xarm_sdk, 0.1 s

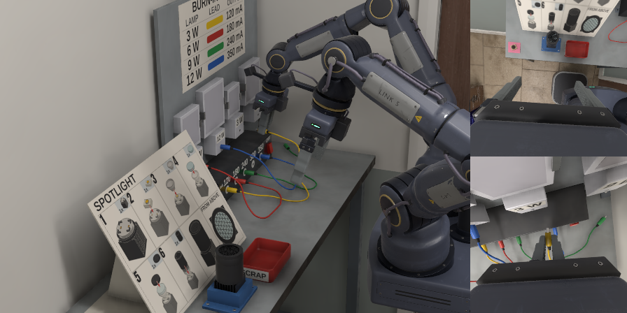R 583 -313 130, 24 -4 -97, -15 -99 0, 12. L 236 343 341, 30 -1 -96, 0 -100 0, 110. Base. Camera -178 1613 926, 37 -84 -39, -92 -40 -2
right.set_servo_cartesian([583.1, -313.3, 130.0, 179.8, -14.3, -8.8])
right.set_gripper_position(90)
left.set_servo_cartesian([236.2, 343.3, 341.0, 179.7, -17.2, -0.1])
left.set_gripper_position(850)
base.move(0.0, 0.0, 0.0)

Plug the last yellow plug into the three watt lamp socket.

right.set_servo_cartesian([605.9, -300.2, 129.8, 179.9, -14.7, -1.3])
right.set_gripper_position(0)
left.set_servo_cartesian([236.4, 343.2, 340.8, 179.7, -17.2, -0.1])
